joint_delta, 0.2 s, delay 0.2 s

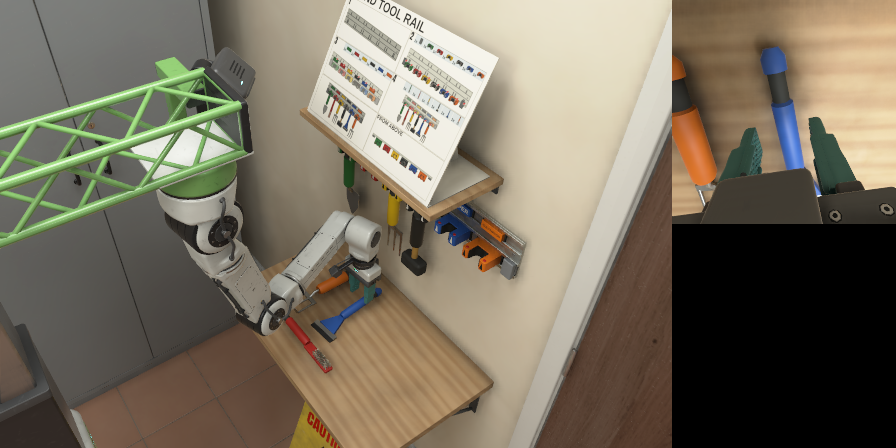R joints -10 10 -10 91 2 -101 13, 760 79 56, -1 0 -100, 13 -99 0, 46. Torso joints 595. Base. Camera 54 -841 1375, 41 61 -68, 83 -56 0

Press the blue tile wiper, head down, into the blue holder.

R501497498461496545495492
